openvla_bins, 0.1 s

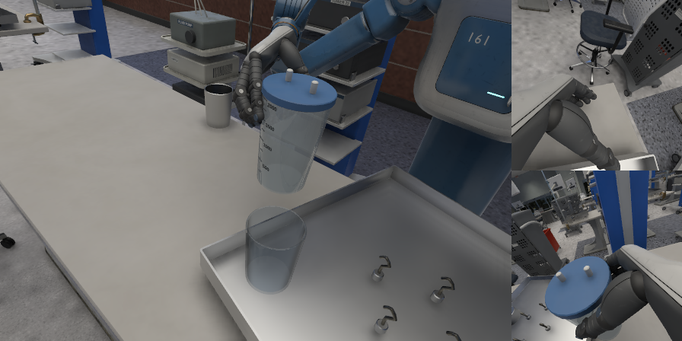R 65 -129 653, 32 93 -16, -88 24 -41, 122, tips 20 -7 177, 29 140 179, 5 133 177, -18 134 172, -39 134 153. L 403 434 223, -78 60 16, -55 -79 28, 136, tips 21 15 175, 30 -148 177, 6 -149 178, -18 -150 173, -40 -147 146. Camera 547, 9 -81 -58

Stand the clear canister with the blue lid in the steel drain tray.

145 131 121 129 119 121 201 128 128 128 128 128 128 128 128 128 128 128 128 128 128 128 128 128 128 128 128 128 255 128 128 128 128 128 128 128 128 128 128 128 128 128 128 128
